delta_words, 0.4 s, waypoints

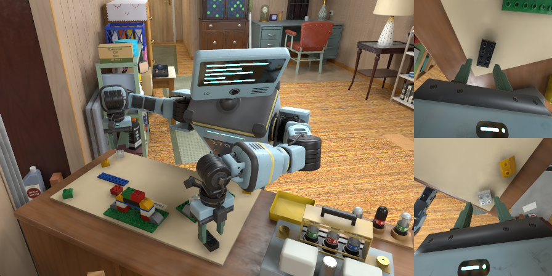R -368 617 1126, -1 100 0, -96 -1 -29, 48. L 15 621 622, -1 100 1, 82 0 57, 48. Base. Camera 682, 0 46 89, 100 0 0

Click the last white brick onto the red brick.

R left 6 down 10 away 4 ccw 1 L down 1 B500500500
